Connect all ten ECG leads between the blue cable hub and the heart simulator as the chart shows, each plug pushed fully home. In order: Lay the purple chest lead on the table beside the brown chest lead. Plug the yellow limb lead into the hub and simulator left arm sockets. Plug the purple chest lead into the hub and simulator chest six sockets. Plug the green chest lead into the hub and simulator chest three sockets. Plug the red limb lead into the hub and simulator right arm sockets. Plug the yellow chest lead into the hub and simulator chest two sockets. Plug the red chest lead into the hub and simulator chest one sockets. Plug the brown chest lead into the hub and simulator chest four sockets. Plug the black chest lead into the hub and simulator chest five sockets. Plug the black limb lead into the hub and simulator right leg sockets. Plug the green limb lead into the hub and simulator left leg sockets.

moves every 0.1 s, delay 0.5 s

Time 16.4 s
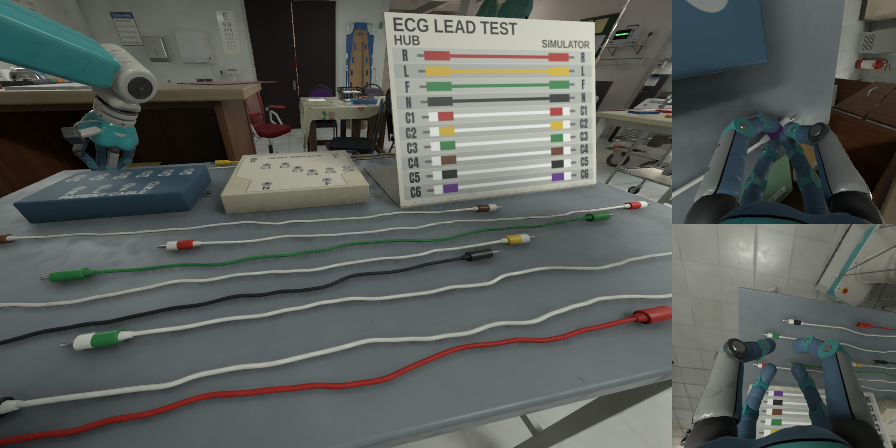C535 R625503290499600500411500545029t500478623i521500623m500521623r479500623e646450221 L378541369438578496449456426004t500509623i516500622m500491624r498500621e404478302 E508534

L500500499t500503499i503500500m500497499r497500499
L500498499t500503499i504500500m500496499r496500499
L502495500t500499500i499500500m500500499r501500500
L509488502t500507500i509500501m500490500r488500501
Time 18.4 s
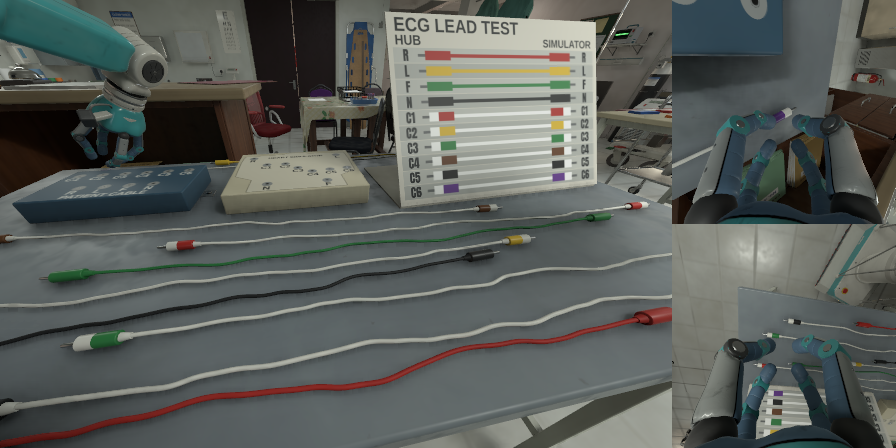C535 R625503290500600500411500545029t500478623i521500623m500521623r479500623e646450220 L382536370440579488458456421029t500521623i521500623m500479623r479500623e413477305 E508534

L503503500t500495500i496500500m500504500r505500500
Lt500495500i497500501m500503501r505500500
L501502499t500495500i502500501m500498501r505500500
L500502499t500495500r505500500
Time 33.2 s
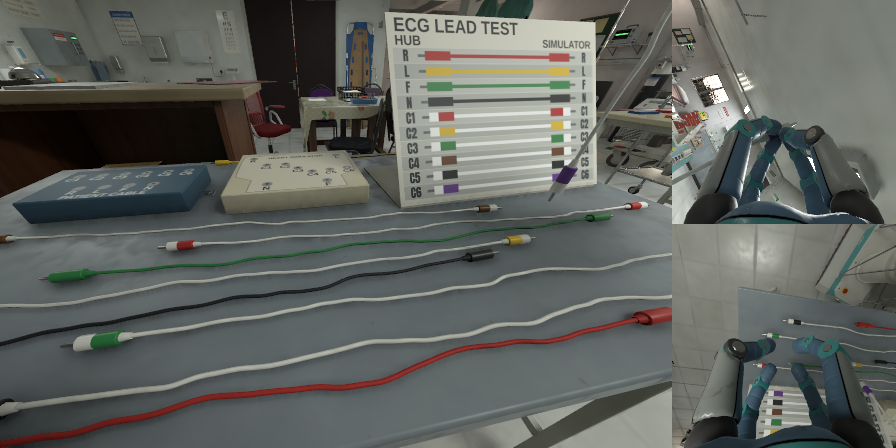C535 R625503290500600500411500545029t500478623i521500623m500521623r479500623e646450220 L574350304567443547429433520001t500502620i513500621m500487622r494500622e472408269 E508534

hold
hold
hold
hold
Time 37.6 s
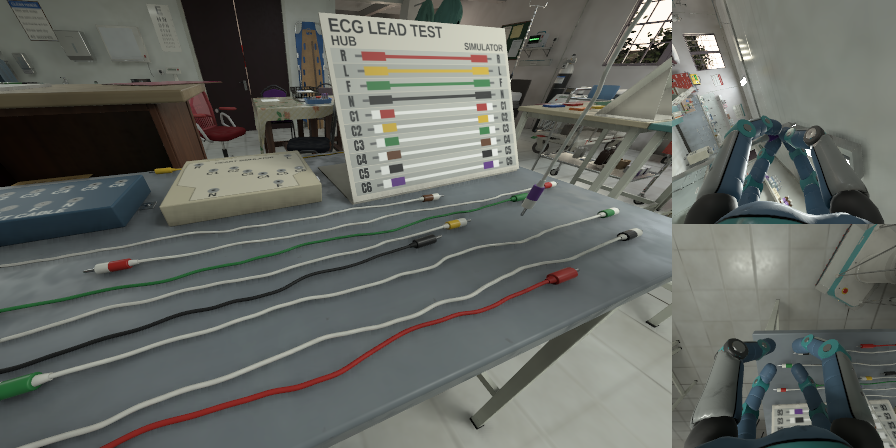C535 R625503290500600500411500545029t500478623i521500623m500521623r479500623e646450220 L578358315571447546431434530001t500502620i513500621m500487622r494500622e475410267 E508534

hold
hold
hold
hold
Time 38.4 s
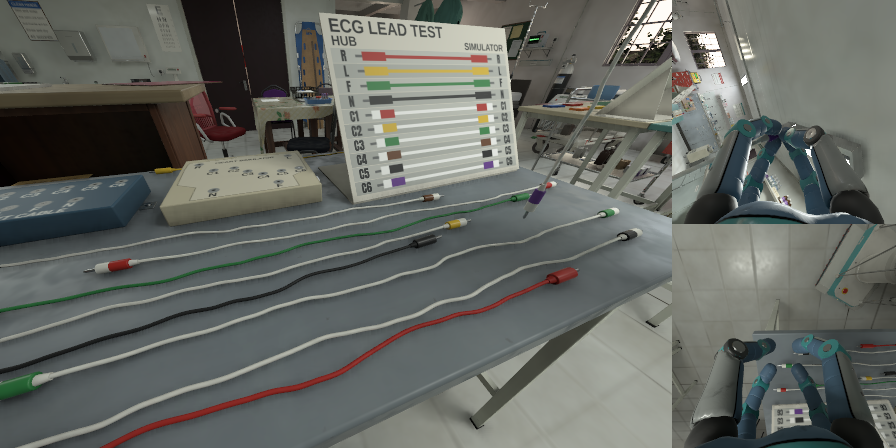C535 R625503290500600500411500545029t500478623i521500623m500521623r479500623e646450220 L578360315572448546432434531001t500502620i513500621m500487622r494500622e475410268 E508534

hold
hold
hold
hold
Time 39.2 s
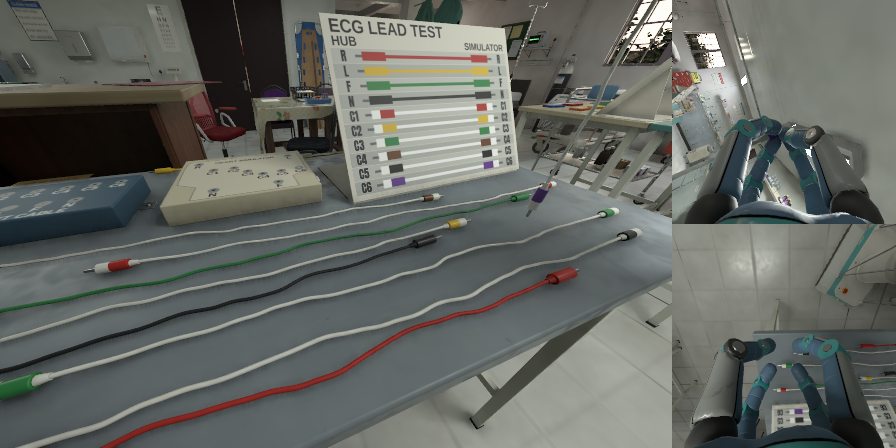C535 R625503290500600500411500545029t500478623i521500623m500521623r479500623e646450220 L578359315572448546432434531001t500502620i513500621m500487622r494500622e474410269 E508534

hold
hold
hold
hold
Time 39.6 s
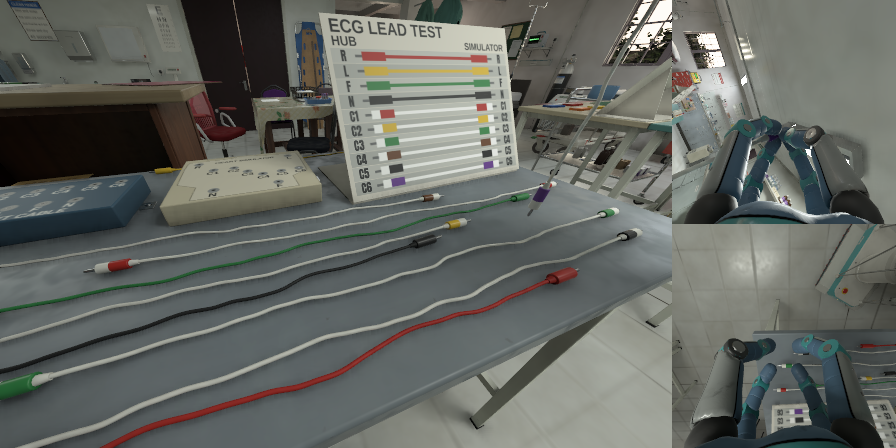C535 R625503290500600500411500545029t500478623i521500623m500521623r479500623e646450220 L578359315572448546432434531001t500502620i513500621m500487622r494500622e474410269 E508534

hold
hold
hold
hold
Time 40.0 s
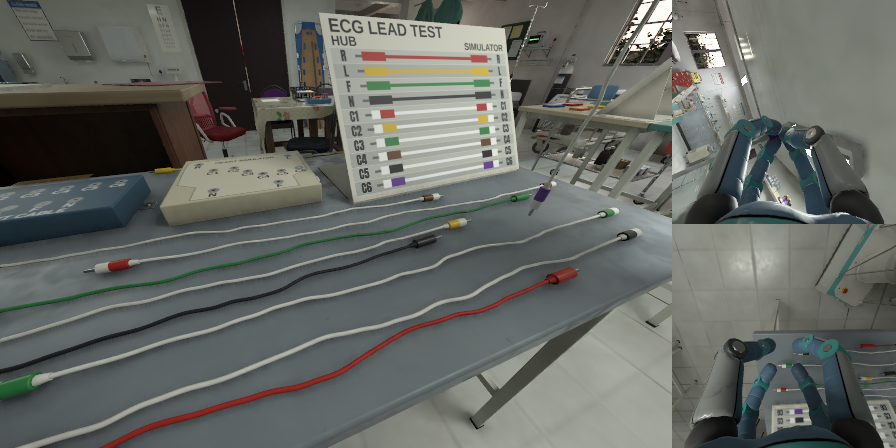C535 R625503290500600500411500545029t500478623i521500623m500521623r479500623e646450220 L578360315572448546432434531001t500502620i513500621m500487622r494500622e474410269 E508534

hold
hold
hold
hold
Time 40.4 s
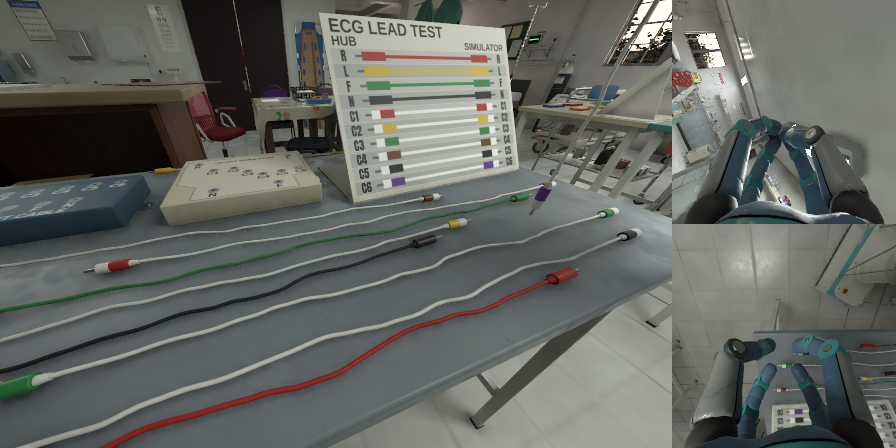C535 R625503290500600500411500545029t500478623i521500623m500521623r479500623e646450220 L578360315572448546432434531001t500502620i513500621m500487622r494500622e474410269 E508534

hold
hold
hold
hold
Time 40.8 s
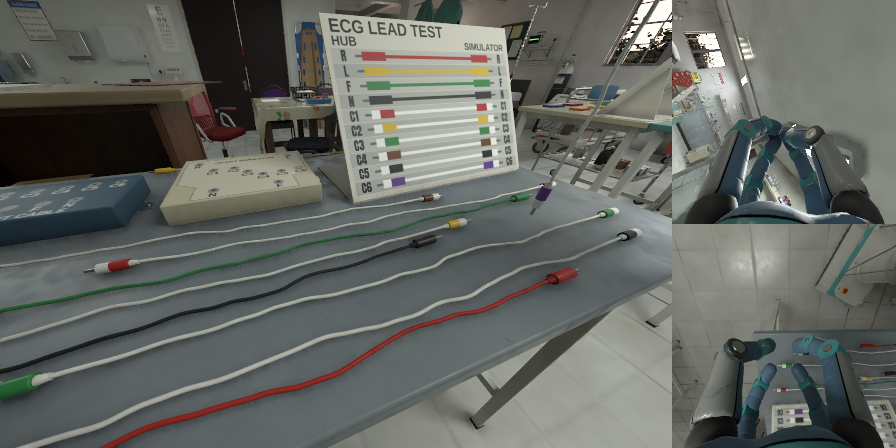C535 R625503290500600500411500545029t500478623i521500623m500521623r479500623e646450220 L578360315572448546432434531001t500502620i513500621m500487622r494500622e474410269 E508534

L499503500499500501500
L499509502
L498512501498500502500
L496513499498500502500
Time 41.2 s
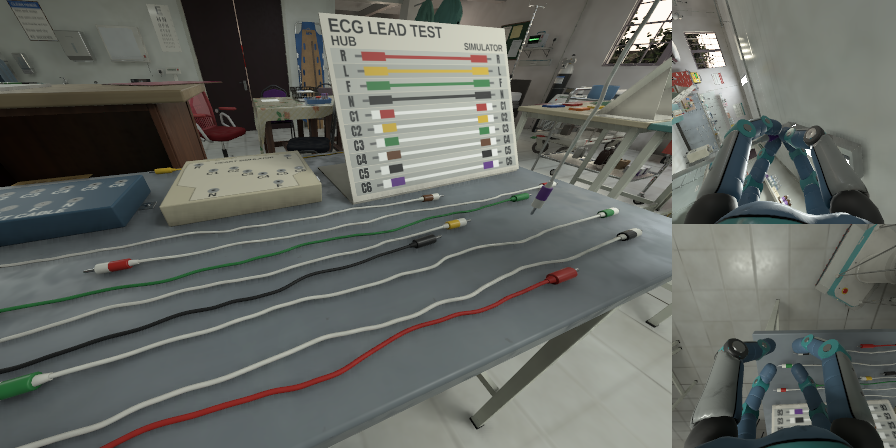C535 R625503290500600500411500545029t500478623i521500623m500521623r479500623e646450220 L578359315572448546432434531001t500502620i513500621m500487622r494500622e474410269 E508534

L491511496498500502500
L485511494497500502500
L479510492496500502500
L475509491494500502500
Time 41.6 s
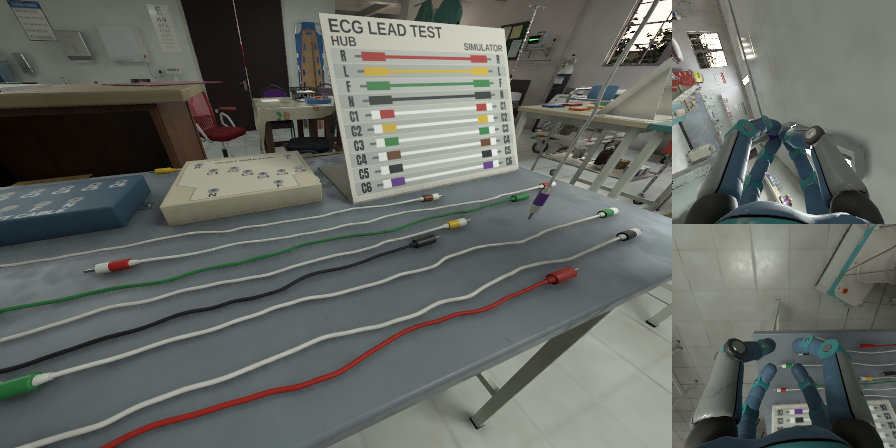C535 R625503290500600500411500545029t500478623i521500623m500521623r479500623e646450220 L578363316572449547432434532001t500502620i513500621m500487622r494500622e473410269 E508534

L470509490490501502500t500481485i471500477m500530476r532500471
L465509488485503501500t500479482i468500473m500533472r534500466
L458511486479506500500t500477479i466500469m500535468r537500462
L453514486474507500500
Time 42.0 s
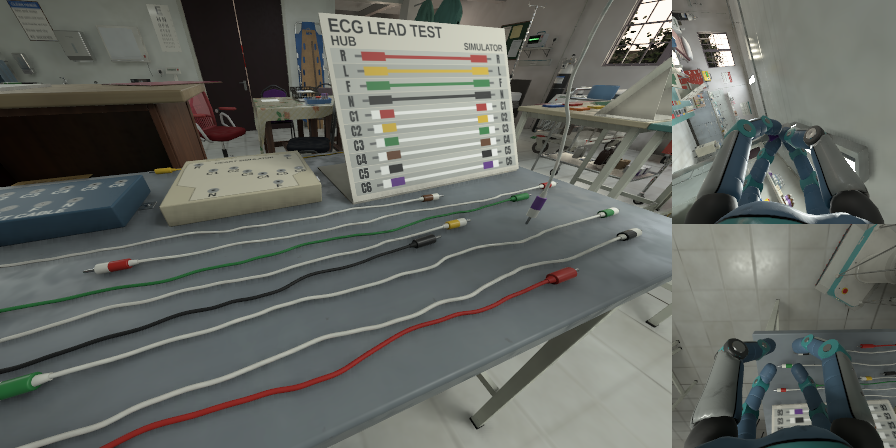C535 R625503290500600500411500545029t500478623i521500623m500521623r479500623e646450220 L573369315574454549435433535001t500502620i513500621m500487622r494500622e466406271 E508534

L450519487470508501500e443488483
L450525488467508501500t500477480e443491478
L454528490468507502500
L459530492470505503500
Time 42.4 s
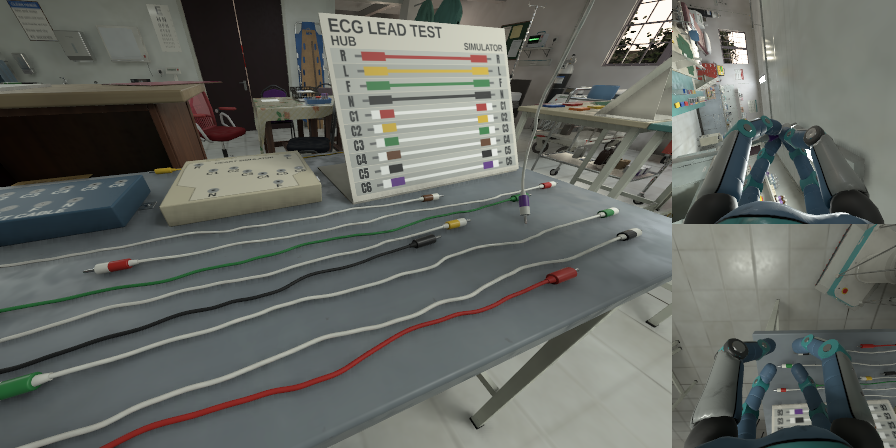C535 R625503290499600500411500545029t500478623i521500623m500521623r479500623e646450220 L559374311576465554437439549001t500502620i513500621m500487622r494500622e450400271 E508534

L464530495472503503500e466499479
L467529496474502503500e469508496
L468530497474501504500e469517511
L464535498471498506500
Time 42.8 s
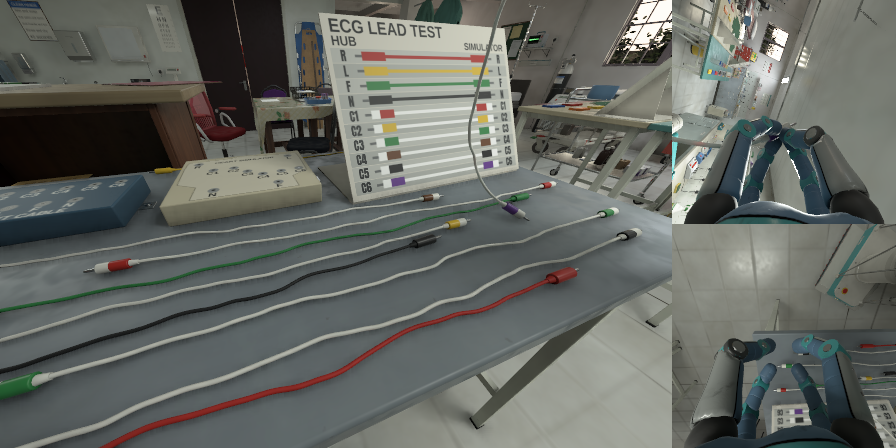C535 R625503290499600500411500545029t500478623i521500623m500521623r479500623e646450220 L537385306582491556444468577001t500501620i513500621m500487622r494500622e425395265 E508534

R500499500 L460540497468494508500
L457543494469491510500
L457544494471489512500e479512497
L457544495473486513500e484508493
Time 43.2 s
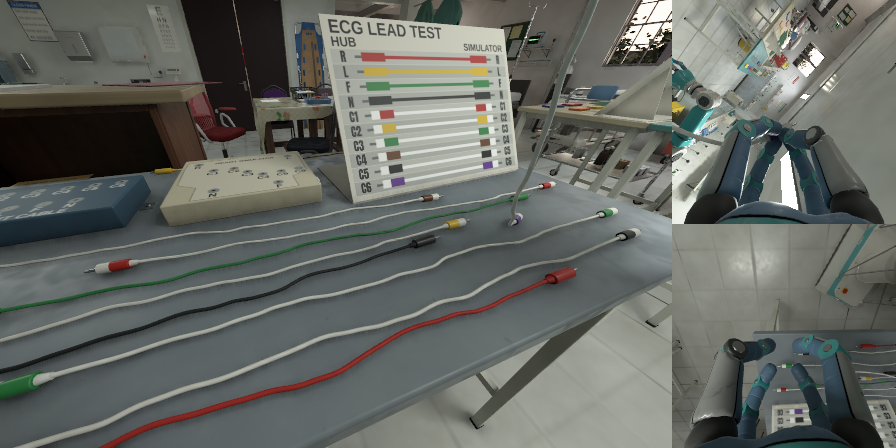C535 R625503290499600500411500545029t500478623i521500623m500521623r479500623e646450221 L522399305585516551449499586001t500501620i513500621m500487622r494500622e409396258 E508534

L457544495475483514500e487505492
L457545495477481515500
L457545494480479516500e492506500
L458545494483478517500
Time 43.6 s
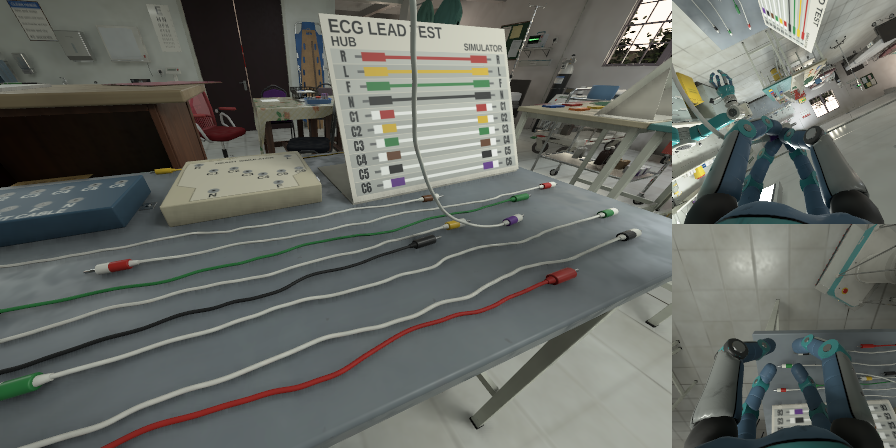C535 R625504290500600500411500545029t500478623i521500623m500521623r479500623e646450220 L504418303575548545438528574001t500501620i512500621m500487622r494500622e396404262 E508534

L459545494485477517500
L459545494487477517500
L459546493488476517500e501500501
L458547493488476517500e504499503
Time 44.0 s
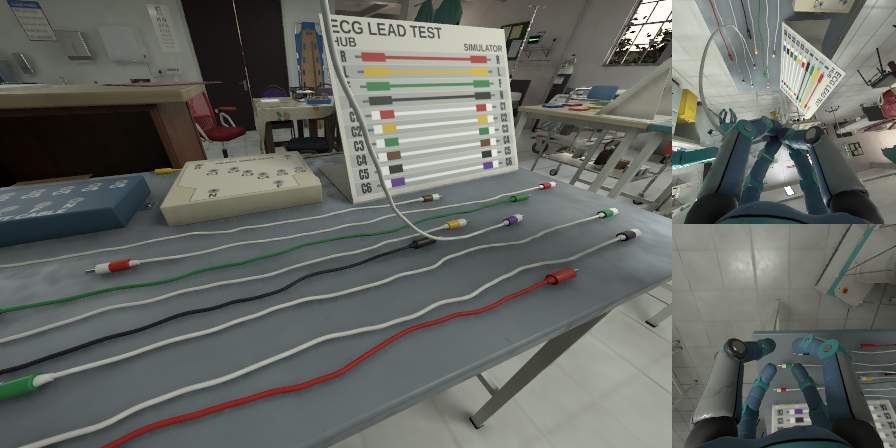C535 R625504290500600500411500545029t500478623i521500623m500521623r479500623e646450221 L484439301551577539416534543001t500501620i512500621m500487622r494500622e389407259 E508534

L459546493488476517500
L459547492488475518500
L460548492489475518500
L460548493490476517500t500480483i469500474m500532473r534500467
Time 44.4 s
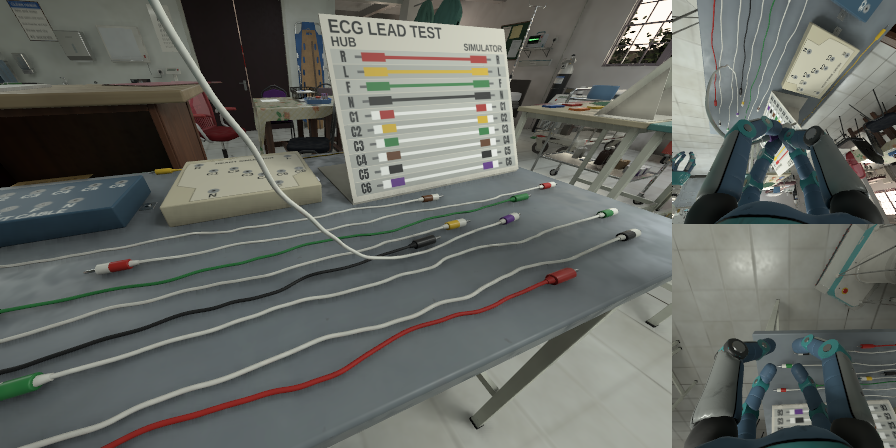C535 R625504290500600500411500545029t500478623i521500623m500521623r479500623e646450221 L465459299517593532401516505000t500501620i512500621m500487622r494500622e387409260 E508534

L459549492491476517500t500482486i472500478m500530477r531500472
L459549491492476517500t500483487i473500480m500528479r530500474e502523529
L460549491494477516500t500481484i470500475m500531474r533500469e496534531
L461549491498479516500t500484488i475500481m500527480r529500476e492539528
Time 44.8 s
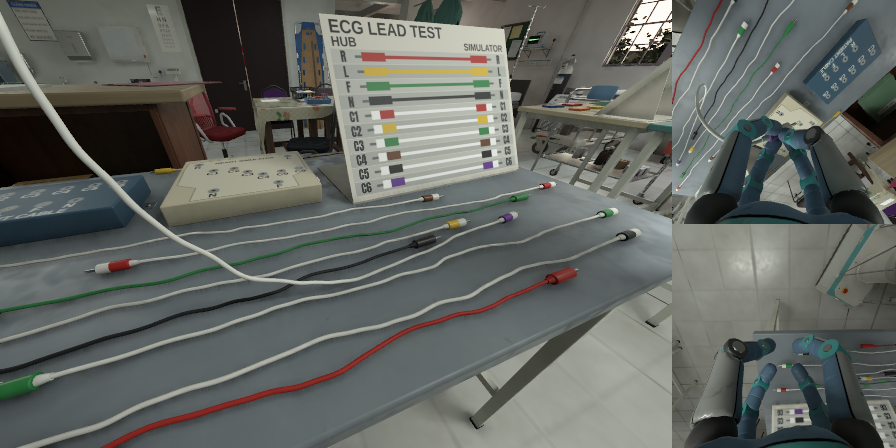C535 R625504290500600500411500545029t500478623i521500623m500521623r479500623e646450220 L446480296483597516406488468000t500501620i512500621m500487622r494500622e389410263 E508534

L461550490501481515500e490542524
L463548490504485513500t500482486i472500478m500530477r532500472e483543516
L464546490506490510500t500479483i469500474m500533472r534500467e483541509
L469540490506495506500t500477480i466500469m500535468r537500462e481535501
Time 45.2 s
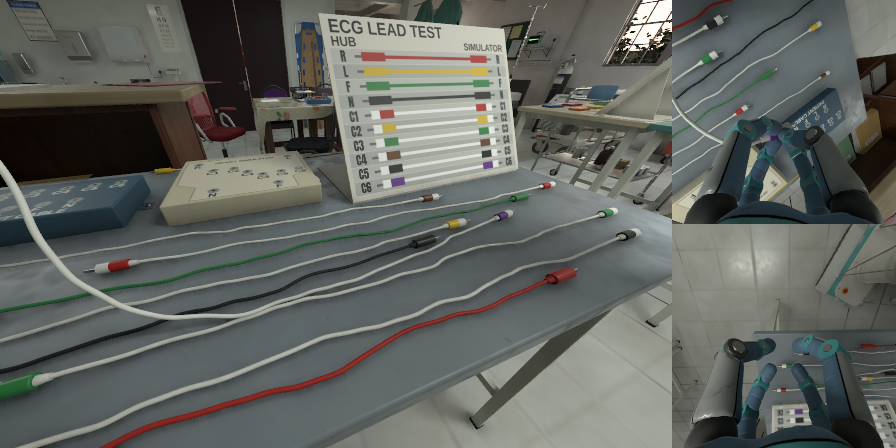C535 R625504290500600500411500545029t500478623i521500623m500521623r479500623e646450220 L428502292457590493429461441001t500501620i512500621m500487622r494500622e392416274 E508534

L477532491505499502500e484527497
L483524493504501501500t500478481i467500471m500534470r536500464e487520496
L488517495503502500500t500483487i473500480m500528478r530500474e489517495
L491512496502501500500t500485488i475500481m500527480r529500476e492513496
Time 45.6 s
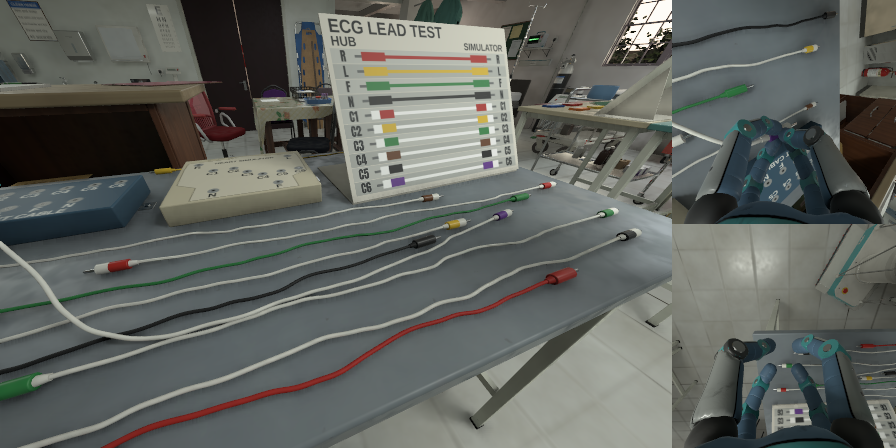C535 R625503290500600500411500545029t500478623i521500623m500521623r479500623e646450220 L411523288443580482456451425001t500501620i512500621m500487622r494500622e387434284 E508534

L493509497502500500500
L496505498
Li475500482
hold
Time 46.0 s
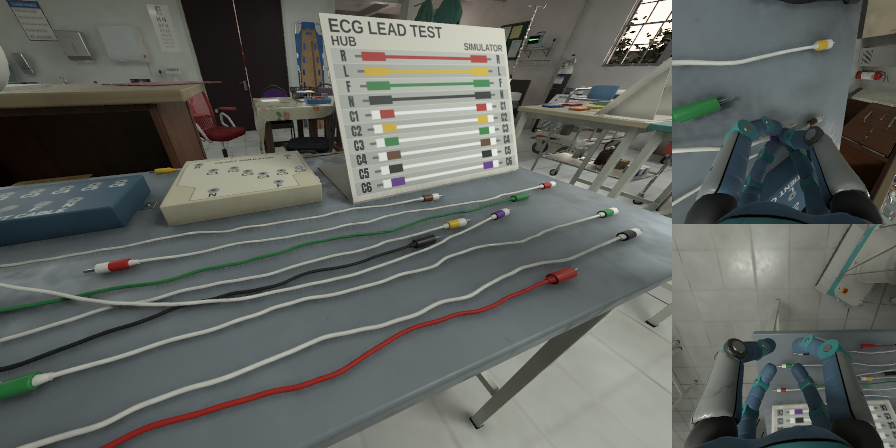C535 R625503290500600500411500545029t500478623i521500623m500521623r479500623e646450220 L402537286440579486459455421000t500501620i512500621m500487622r494500622e381446284 E508534

hold
hold
hold
L500498501
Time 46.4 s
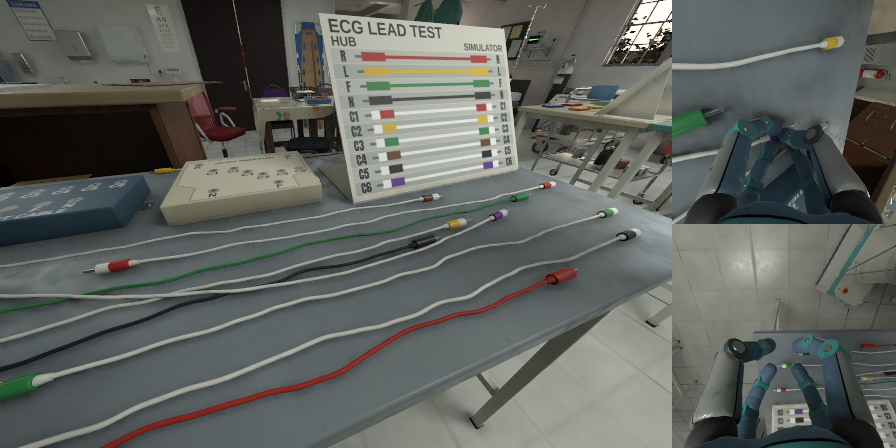C535 R625504290500600500411500545029t500478623i521500623m500521623r479500623e646450220 L399541285440579488459456420000t500501620i512500621m500487622r494500622e378450283 E508534

hold
hold
hold
L498497499
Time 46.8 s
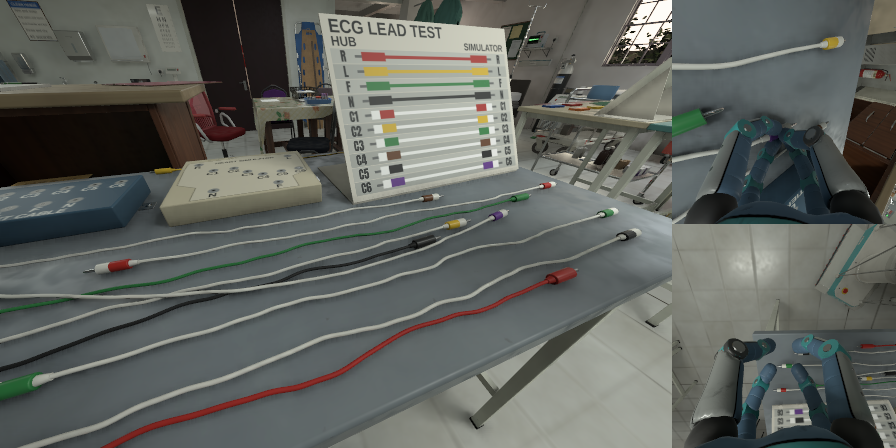C535 R625504290500600500411500545029t500478623i521500623m500521623r479500623e646450220 L400541285440579488459456420000t500501620i512500621m500487622r494500622e378450283 E508534

L497495499t500491493i481500487m500520486r521500483
L497495499t500506500i495500497m500506496r503500495
L499494499t500518503i507500501m500494501r488500500
L500488499t500519504i509500502m500491502r486500501
